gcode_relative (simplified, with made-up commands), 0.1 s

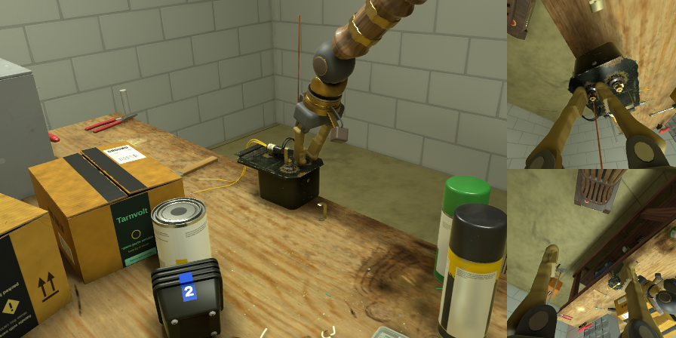R 363 22 379, 0 0 -100, 0 100 0, 100. L 560 293 99, 30 -20 -93, 56 83 0, 15. Camera 322 1119 468, 36 -83 -42, -93 -37 -6

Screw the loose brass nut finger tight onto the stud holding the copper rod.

T2 G91 G1 X-0.5 Y-1.8 Z0.1 A0.1 B0.3 C7.3 S14.7
